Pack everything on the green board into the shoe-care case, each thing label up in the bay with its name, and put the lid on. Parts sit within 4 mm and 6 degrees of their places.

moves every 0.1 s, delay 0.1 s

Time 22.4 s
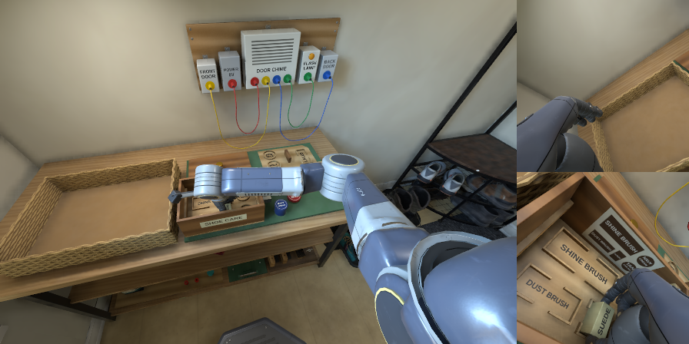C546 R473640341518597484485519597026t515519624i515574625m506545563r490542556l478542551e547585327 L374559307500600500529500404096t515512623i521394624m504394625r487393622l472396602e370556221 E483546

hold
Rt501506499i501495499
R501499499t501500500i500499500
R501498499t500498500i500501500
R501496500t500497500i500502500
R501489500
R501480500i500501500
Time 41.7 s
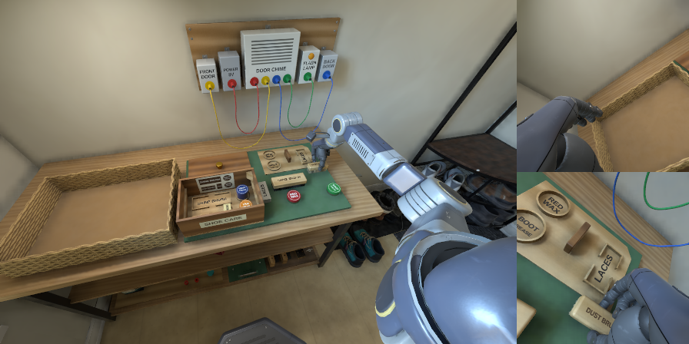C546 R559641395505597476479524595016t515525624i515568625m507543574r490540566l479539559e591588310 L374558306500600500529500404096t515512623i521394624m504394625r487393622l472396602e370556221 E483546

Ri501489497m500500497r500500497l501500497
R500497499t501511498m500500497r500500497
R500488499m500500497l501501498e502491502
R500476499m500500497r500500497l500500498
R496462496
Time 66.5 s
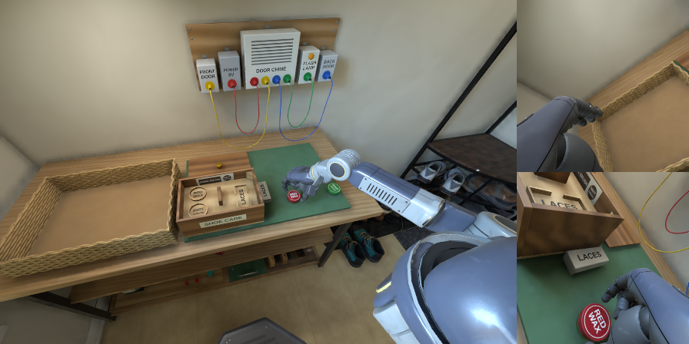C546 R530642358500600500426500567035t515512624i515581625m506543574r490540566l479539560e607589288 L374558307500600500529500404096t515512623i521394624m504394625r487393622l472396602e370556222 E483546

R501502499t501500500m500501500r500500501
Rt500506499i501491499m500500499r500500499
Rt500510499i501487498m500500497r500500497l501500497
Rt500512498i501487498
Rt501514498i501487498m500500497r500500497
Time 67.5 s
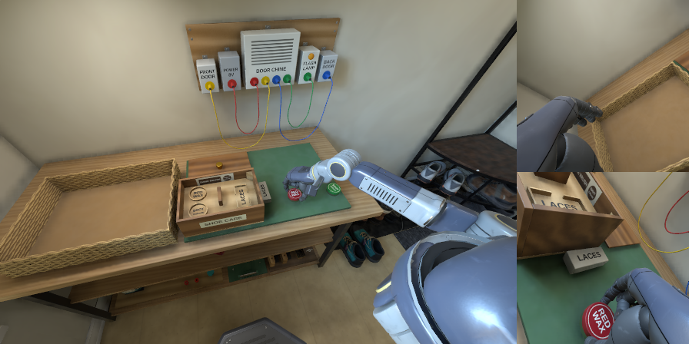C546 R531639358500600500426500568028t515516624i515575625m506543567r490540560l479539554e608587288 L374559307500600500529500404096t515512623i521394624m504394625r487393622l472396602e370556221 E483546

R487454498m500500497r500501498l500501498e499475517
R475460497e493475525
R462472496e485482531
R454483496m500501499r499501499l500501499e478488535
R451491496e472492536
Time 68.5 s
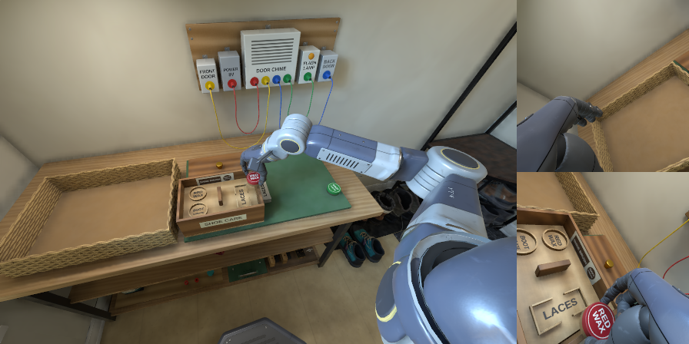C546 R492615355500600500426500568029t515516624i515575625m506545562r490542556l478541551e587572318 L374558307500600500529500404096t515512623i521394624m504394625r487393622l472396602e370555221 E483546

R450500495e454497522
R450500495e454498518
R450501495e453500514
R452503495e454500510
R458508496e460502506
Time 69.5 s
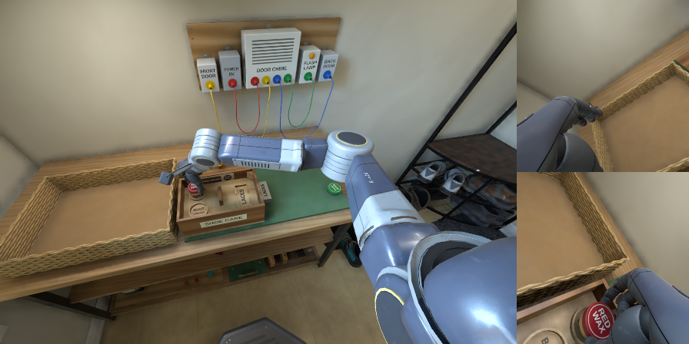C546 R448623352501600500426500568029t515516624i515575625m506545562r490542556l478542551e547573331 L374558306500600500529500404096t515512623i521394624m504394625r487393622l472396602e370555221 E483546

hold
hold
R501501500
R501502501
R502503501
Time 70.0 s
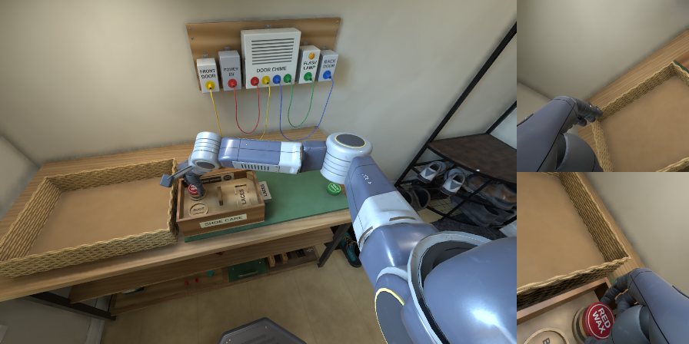C546 R447624352500600500426500568029t515516624i515575625m506545562r490542556l478542551e546573331 L374558306500600500529500404096t515512623i521394624m504394625r487393622l472396602e370555221 E483546

R502505500
R502506499
R501506499
R501506499
R501506499
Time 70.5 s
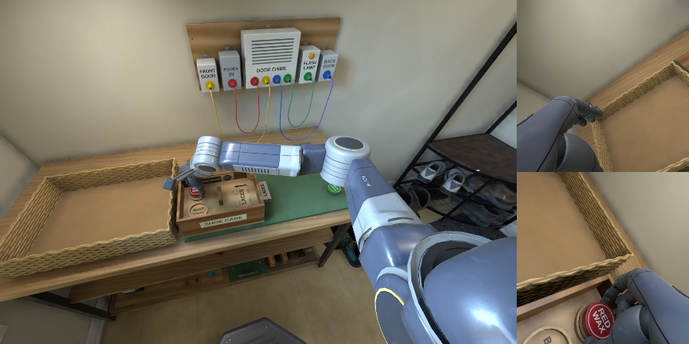C546 R448627352500600500426500568029t515516624i515575625m506545562r490542556l478542551e546575330 L374558306500600500529500404096t515512623i521394624m504394625r487393622l472396602e370555221 E483546

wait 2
Rt501510499i501490499r500501500
R501499499t500503500i500497500r500501500
Rt500499500i500501500r500499500
R501497499t500498500i500502500r500499500
R502490498t500498500i500502500
R505481497t500500499i500499500e503488502
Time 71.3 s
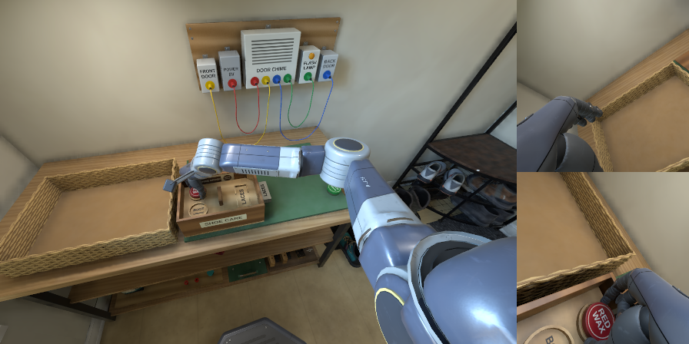C546 R448628352500600500426500568032t515515624i515577625m506545562r490542556l478542550e546576330 L374558307500600500529500404096t515512623i521394624m504394625r487393622l472396602e370555221 E483546

R512471496t500496500i500505500m500500501l500500501e511484502
R520464496t500495500i500507500m500499505r500498503l500499503e517482502
R533469498500499500500m500499506r500499506l501497504e530487499
R544480501500498500500m500500506r500499505l500499504e542496494
R550493505500497500500m500500506l500499503e546500490
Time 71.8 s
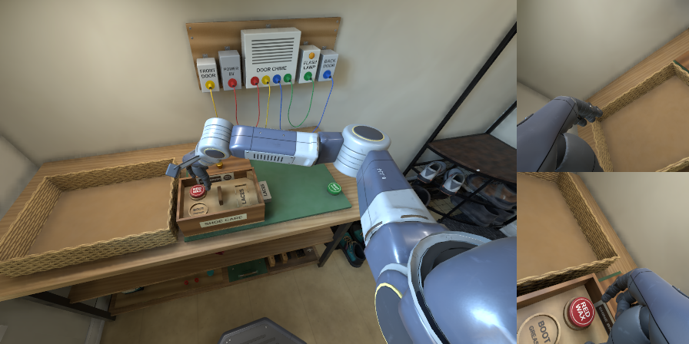C546 R456613351500600501426500567039t515510624i515584625m506544566r490540559l478540553e556568331 L374558306500600500529500404096t515512623i521394624m504394625r487393622l472396602e370555222 E483546

R552503506m500500505r500500502l500500502e547505486
R552506507499498500500m500499504r500500502l501500502e548510481
R551507507499497500500r500500502e544510478
R551509507500497500500r500500502l501500502e541510475
R552509507500498500500m500500501r500500502l500500502e539509472
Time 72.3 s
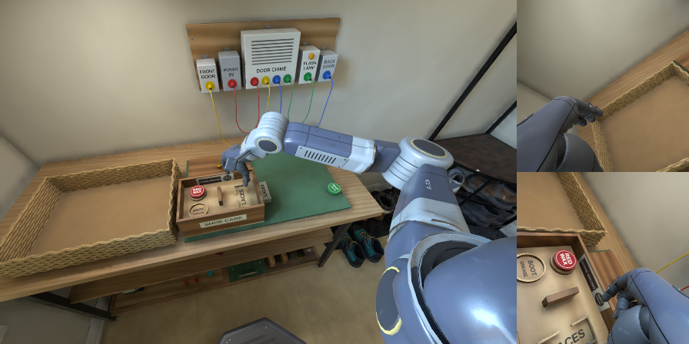C546 R484614354500600500423500563040t515509624i515585625m506544573r490540563l479540557e582572321 L374558306500600500529500404096t515512623i521394624m504394625r487393622l472396602e370556221 E483546

R552509507500498500500r500500502e534509471
R551509507500497500500l500500501e531508470
R551509507500497500500
R551509507500498499500
R551508507500498499500
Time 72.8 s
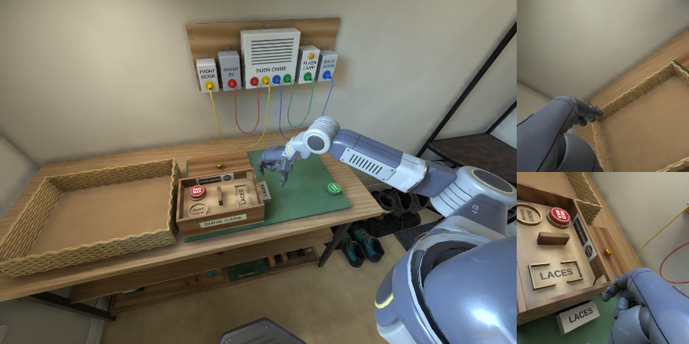C546 R512619358499600501420499560040t515509624i515585625m506544574r490540566l479539559e601577304 L374558307500600500529500404096t515512623i521394624m504394625r487393622l472396602e370555222 E483546

R551508508500497500500e516507473
R551509508500497500500e513506475
R551509507e510506478
R551509507500498499500e507507481
R550509507500497500500e505506485
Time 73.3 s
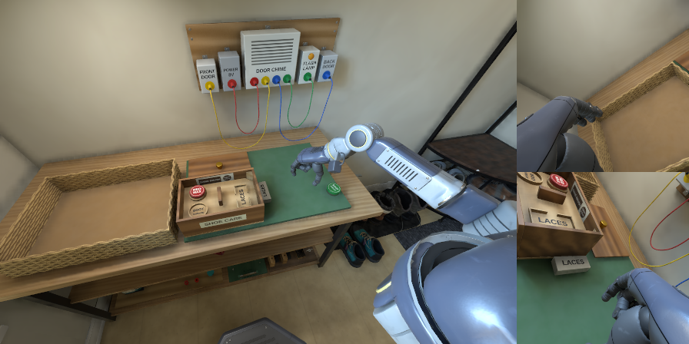C546 R540624363499600500418499557040t515509624i515585625m506544574r490540566l479539559e610582288 L374558307500600500529500404096t515512623i521394624m504394625r487393622l472396602e370556222 E483546

R550510507500497500500
R548512507
R537514505
R524513503
R512508501
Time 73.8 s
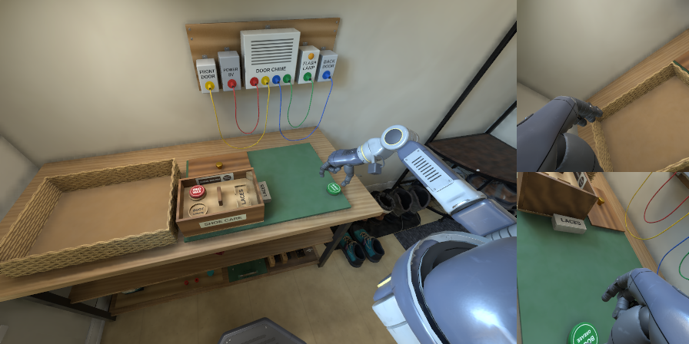C546 R566631367499600500416499554040t515509624i515585625m506544574r490540566l479539559e611586282 L374558307500600500529500404096t515512623i521394624m504394625r487393622l472396602e370556222 E483546

R504502499
hold
hold
hold
hold
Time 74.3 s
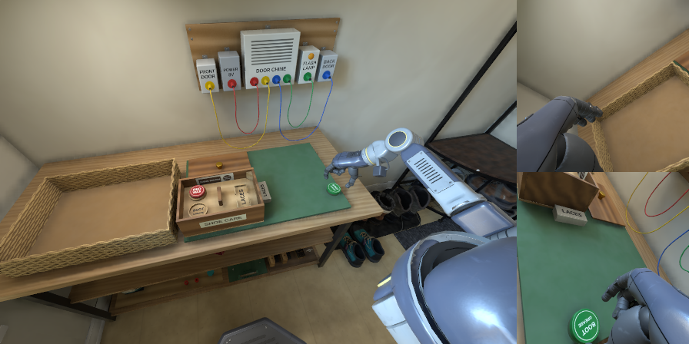C546 R569633367500600500416500554040t515509624i515585625m506544574r490540566l479539559e611587281 L374558307500600500529500404096t515512623i521394624m504394625r487393622l472396602e370555222 E483546

R500499500500504500500e502496498
R500499499500510500500
R500499499500512500500
R500500499500512500500
R500500499500513500500
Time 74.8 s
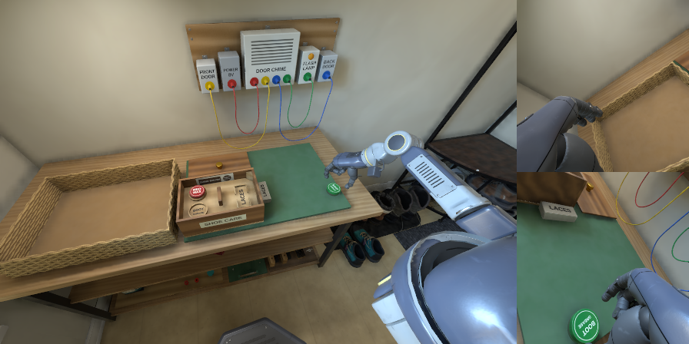C546 R569633367500600500424500565040t515509624i515585625m506544574r490540566l479539559e612586279 L374559307500600500529500404096t515512623i521394624m504394625r487393622l472396602e370556222 E483546

R499499499500511500500
R500499499500506500500
hold
hold
hold
R500506499
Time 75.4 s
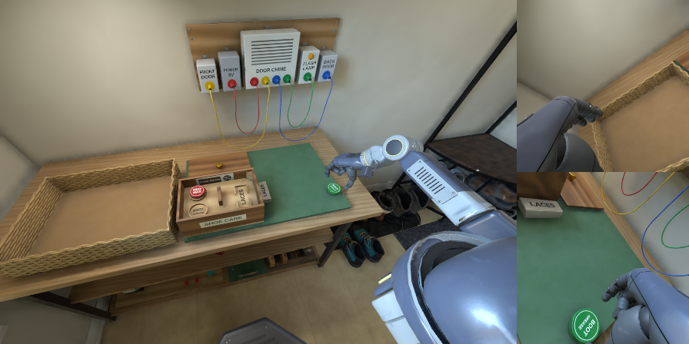C546 R569633367500600500433500574040t515509624i515585625m506544574r490540566l479539559e613587276 L374559307500600500529500404096t515512623i521394624m504394625r487393622l472396602e370556222 E483546

R500513499e499504500
R500517499
R500517499t500505500i500496500
R500514499t500512500i500488500
R500510499500501500500t500505500i500496500m500500499
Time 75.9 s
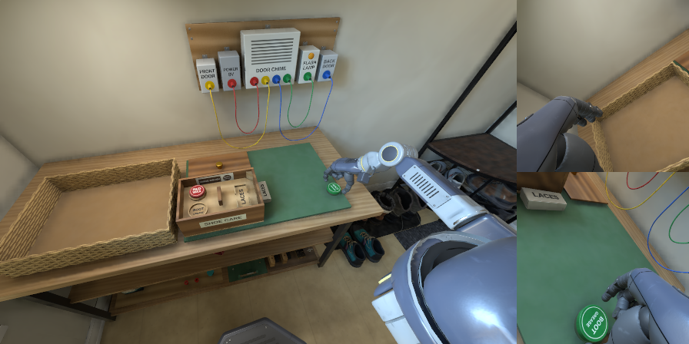C546 R569640367500600500433500574039t515510624i515584625m506544574r490540566l479539559e612589276 L374558307500600500529500404096t515512623i521394624m504394625r487393622l472396602e370555222 E483546

R500506499i500498500m500501500
Rt500501500i500497500m500500499
Rt500507499i501491499m500500498r500500498l500500499
Rt500512499i501486498m500500497r500500497l501500497
R500500499t501512499m500500497
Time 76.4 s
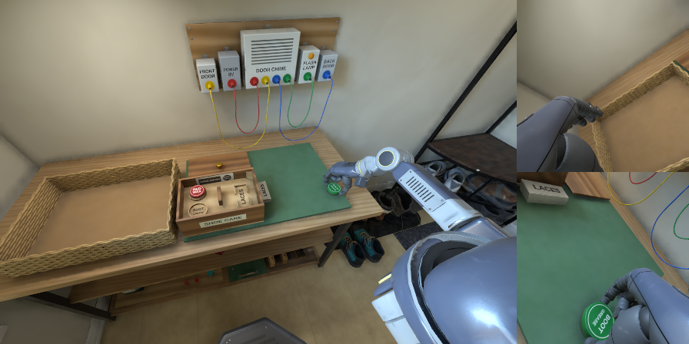C546 R569643367500600500434500575029t515516624i515576625m506544573r490540565l478539559e611591276 L374558307500600500529500404096t515512623i521394624m504394625r487393622l472396602e370555222 E483546

Rt501514498i501487498m500500497r500500497
Ri501487498m500500497r500500497l501500498
Rm500500497l500500498
R500494499m500500497r500500497l500500498
R500484499i502486498m500500497l500500498
R492474498500499500500m500500497r500501497l500501498e504486504
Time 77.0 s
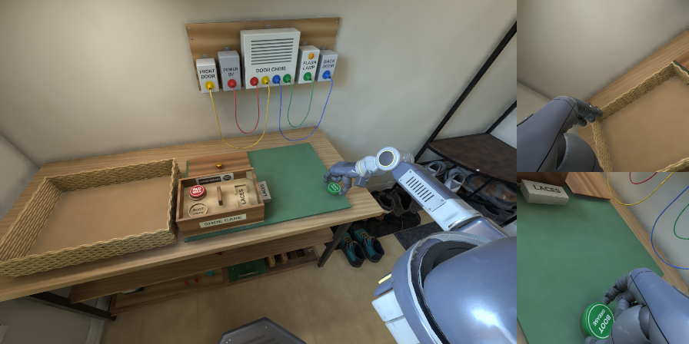C546 R569642367500600500433500575028t515517624i515576625m506544567r490540560l479539554e611591276 L374558307500600500529500404096t515512623i521394624m504394625r487393622l472396602e370555222 E483546

R480466494500496500500e505482507
R467466490500492500500m500501497l500501498e503484510
R459473488500489500500r499501498e500487514
R454481487500486500500e496492518
R452486486500484501500e493496521
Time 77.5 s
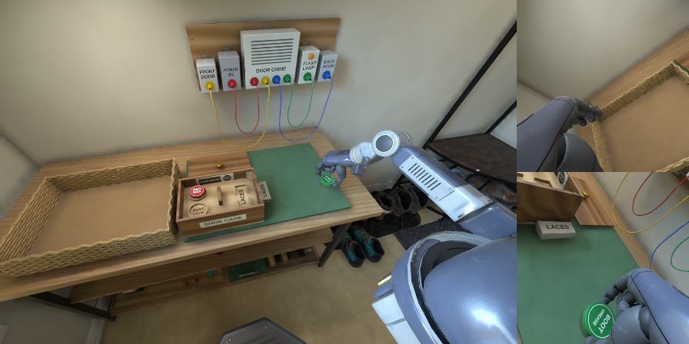C546 R556627364500600500426500567029t515517624i515576625m506545563r490541557l479541552e613583280 L374558307500600500529500404096t515512623i521394624m504394625r487393622l472396602e370556222 E483546

R451488485500483501500r500502499l500501500e491496524
R451489485500483500500e489494527
R451489485500484500500e486494529
R451489486500484500500e483496530
R452489486500484501500e480495531
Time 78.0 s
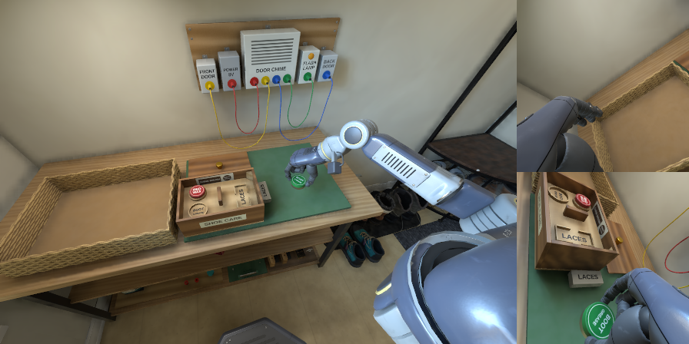C546 R529620356500600500409500541029t515517624i515576625m506545563r490543556l478542551e608580294 L374558307500600500529500404096t515512623i521394624m504394625r487393622l472396602e370555222 E483546

R452489485500484501500e476495532
R452488485500484500500e472495533
R451488486500483500500e469493533
R451489486500483501500e465492532
R452489485500484501500e463493529
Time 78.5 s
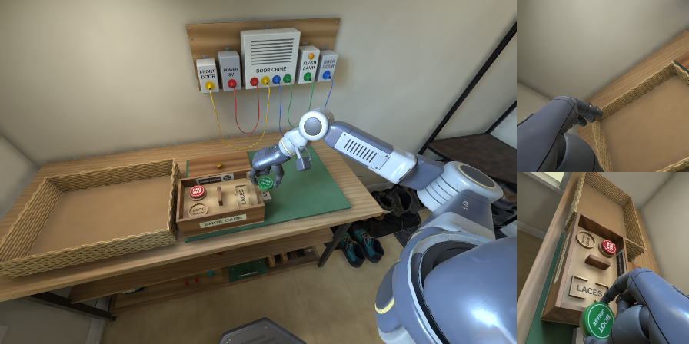C546 R501615349501600500400501510029t515517624i515576625m506545563r490543556l478542551e594576312 L374558307500600500529500404096t515512623i521394624m504394625r487393622l472396602e370556221 E483546

R452489485500484501500e460493527
R452489486500484500500e456493525
R452490486500484500500e453493522
R452491486500484501500e451494518
R452497485500484501500e451498513
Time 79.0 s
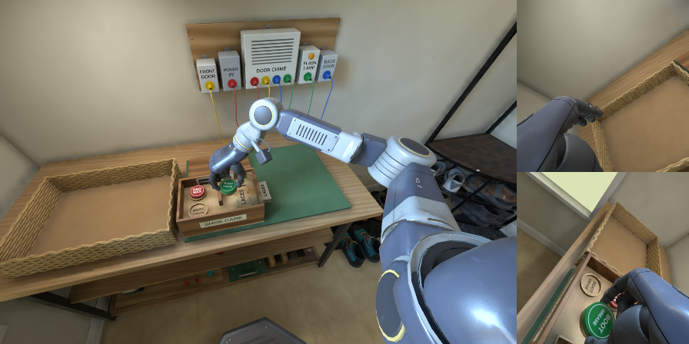C546 R474609341501600500402501478029t515517624i515576625m506545563r490543556l478542551e571572326 L374558306500600500529500404096t515512623i521394624m504394625r487393622l472396602e370555221 E483546

R454508486500485500500e449501509
R464520489501488500500
R480530493501492501500
R492531497500496501500
R499525499500498501500
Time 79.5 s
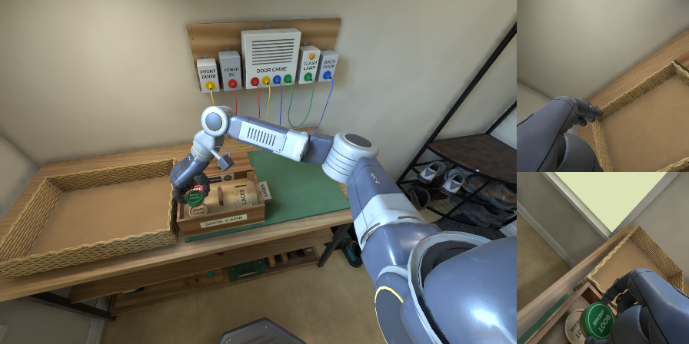C546 R453616335501600500411501455029t515517624i515576625m506545563r490543556l478542551e548574330 L374559306500600500529500404096t515512623i521394624m504394625r487393622l472396602e371556221 E483546

R502516499
R502506499
hold
hold
hold
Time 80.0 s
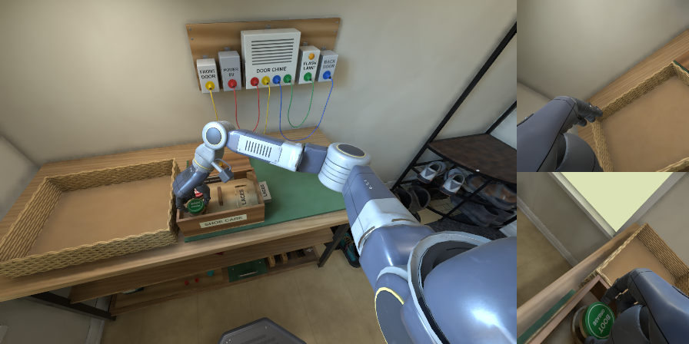C546 R452624335500600500412500453029t515517624i515576625m506545563r490543556l478542551e547579329 L374559306500600500529500404096t515512623i521394624m504394625r487393622l472396602e370556221 E483546

hold
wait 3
R502502500
R502505500501501501500
R502507500e502501500
R501507499
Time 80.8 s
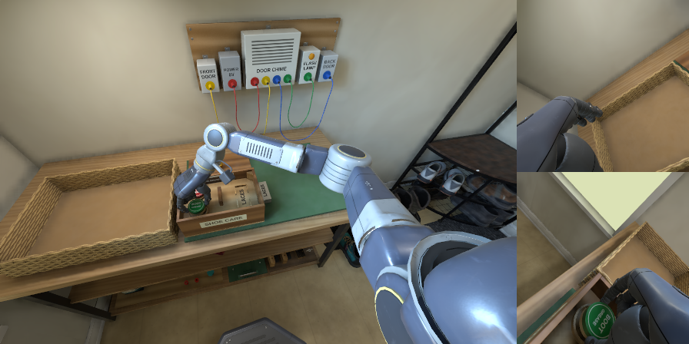C546 R452626335499600501411500454029t515517624i515576625m506545563r490543556l478542551e548580329 L374559306500600500529500404096t515512623i521394624m504394625r487393622l472396602e370556221 E483546

R501507499
R501507499
R501504500
R501501499
hold
Rt502513498
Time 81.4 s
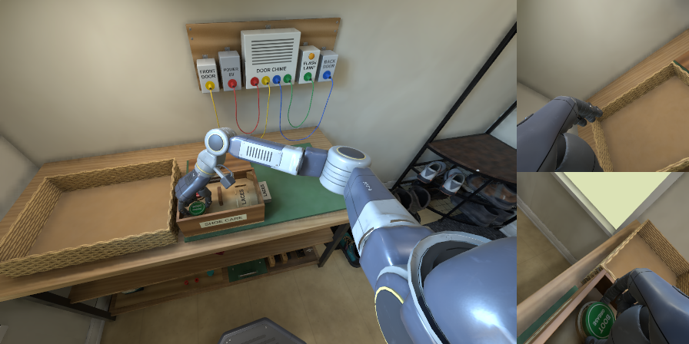C546 R452628335499600501411500454029t515517624i515576625m506545563r490543556l478542551e548581329 L374558306500600500529500404096t515512623i521394624m504394625r487393622l472396602e370555221 E483546

Rt502510499i501490499
Rt500503500i500497500
R501499499t500499500i500501500
Rt500498500i500502500
R501497499t500497500i500503500
R501489499t500498500i500502500
R502481500500501500500t500497500i500503500
R511478504499504500500t500489500i500512500m500499505r500498504l501498502
R521477510499508501500t500481500i500519500m500499506l501498505e521489501
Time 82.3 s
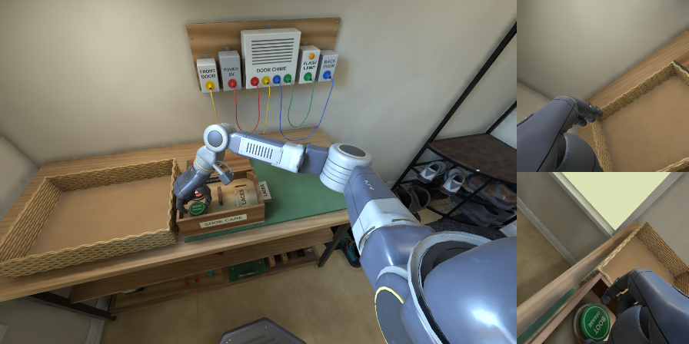C546 R452624335499600501411500454034t515513624i515579626m506545563r490543556l478542551e548579329 L374558306500600500529500404096t515512623i521394624m504394625r487393622l472396602e370555221 E483546

R525484513498513502500t500482500i500519499m500500506r500498507l500499504
R525493512497516502500t500488500i500512499m500500506r500500504l500499503
R523497511497518501500t500495499m500500505r500500502
R521497511497518501500m500499504r500500502l500500502
R521497511497518501500l500500502e525499493
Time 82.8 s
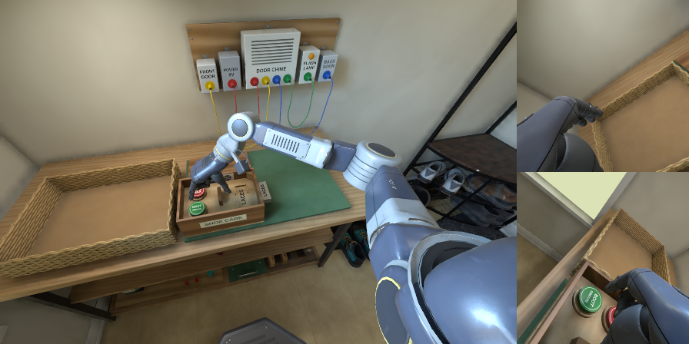C546 R464617341497600497402496478067t515491624i515602625m506544572r490541562l478539556e563577328 L374558306500600500529500404096t515512623i521394624m504394625r487393622l472396602e370556221 E483546

R521498511497518501500m500500501r500500502e525498492
R522497511497518502500r500500502l501500502e524499491
R522498511497518502500e522499491
R522498511497518501500r500499501
R521497511497518501500r500499501l500500501
